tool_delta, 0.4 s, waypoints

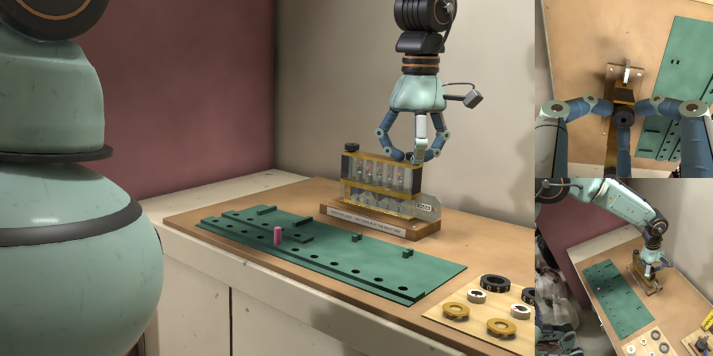R 249 218 916, -1 100 -1, -91 -1 -41, 30, tips 0 -23 132, 20 11 132, -20 11 132. Base. Camera 341, 0 26 97, 100 -1 0

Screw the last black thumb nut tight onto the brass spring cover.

R500500500500500510492t500502500i498500500m506497500 B500500500
